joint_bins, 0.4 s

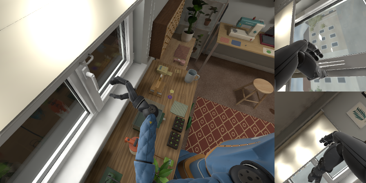R joints 86 42 -27 112 -91 48 -88, 383 -99 1861, -13 99 0, 94 12 31, 96, tips 17 -13 122, 29 106 124, 6 107 125, -18 107 121. L joints 61 77 -58 109 -12 -59 23, 565 567 1534, 44 89 -13, -84 37 -39, 41, tips 16 -17 124, 26 -75 125, 6 -75 124, -15 -76 121. Torso joints 703. Camera 182 591 2075, 51 -21 -84, -35 -94 2

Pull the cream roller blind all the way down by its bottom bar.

128 128 128 128 128 128 128 255 128 128 128 128 128 128 128 128 128 128 128 128 129 136 146 147 128 113 173 111 128 128 128 128 128 128 128 128 128 128 128 128 128
